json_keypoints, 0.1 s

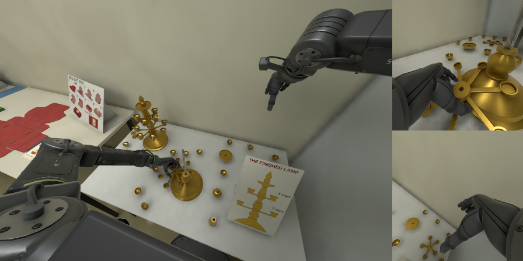R 556 -82 1206, 0 0 -100, 100 0 0, 81, tips 13 -10 103, 18 89 104, 3 90 105, -11 90 102, -24 88 86. L 422 250 755, -22 -57 -79, -93 36 0, 41, tips 13 -3 104, 12 -75 106, 5 -37 63, -9 -34 56, -18 -33 50. Base. Camera 130 27 1439, 66 22 -72, 32 -95 0
{"right": {"points": [556.2, -81.5, 1325.7, 505.7, -81.8, 1205.8, 606.3, -81.8, 1205.6], "thumb": [12.5, -10.4, 103.3], "index": [17.7, 89.0, 104.3], "middle": [3.3, 89.6, 105.3], "ring": [-10.5, 89.9, 102.2], "little": [-23.7, 87.8, 85.8]}, "left": {"points": [448.5, 318.8, 850.2, 394.0, 260.7, 755.4, 450.7, 239.0, 755.6], "thumb": [12.7, -2.7, 104.4], "index": [12.3, -75.4, 105.6], "middle": [5.2, -36.5, 62.6], "ring": [-8.7, -34.0, 55.6], "little": [-18.2, -33.0, 50.4]}, "base": [0.0, 0.0, 0.000]}

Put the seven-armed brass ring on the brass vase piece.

{"right": {"points": [556.2, -81.4, 1325.6, 505.8, -81.6, 1205.7, 606.4, -81.6, 1205.6]}, "left": {"points": [448.5, 318.4, 850.2, 397.5, 259.1, 755.4, 447.3, 240.0, 755.6], "thumb": [12.7, -8.7, 104.4], "index": [12.3, -71.4, 105.6], "middle": [5.2, -36.5, 62.7], "little": [-17.3, -33.2, 49.6]}, "base": [0.0, 0.0, -0.001]}
